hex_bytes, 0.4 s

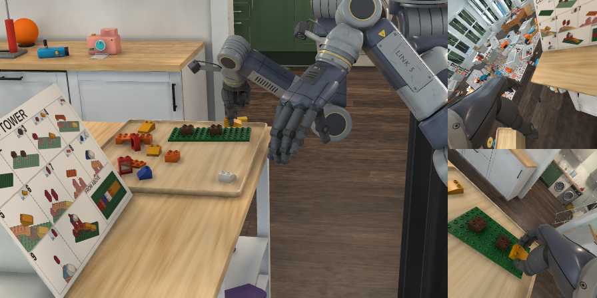R 0 557 1696, 0 100 0, 3 0 100, 25, tips 15 27 124, 24 67 126, 6 67 125, -10 43 56, -22 42 51. L 114 385 1020, 0 100 0, 78 1 62, 96, tips 15 12 123, 21 -106 124, 4 -106 125, -13 -107 122, -28 -104 102. Base. Camera 617, -1 36 93, 100 4 0

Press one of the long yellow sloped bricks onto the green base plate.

7DD8558AC8097FF8CBE3E800800800800800800800800800800800800800800800800800800800800800000800800800800800800800800800800800800800800800800800800
